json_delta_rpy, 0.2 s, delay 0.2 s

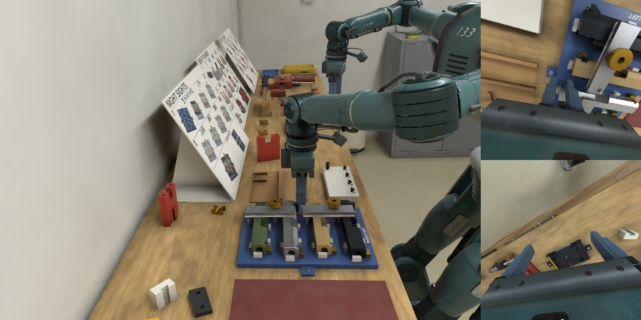R 388 -331 124, 1 0 -100, 15 99 0, 110. L 456 232 43, 1 1 -100, -14 99 1, 18. Base. Camera 388 1065 510, 22 -89 -41, -98 -21 -6

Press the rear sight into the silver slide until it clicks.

{"left": {"position": {"x": 0.0, "y": 0.1, "z": 5.4}, "grip": 0.16}}
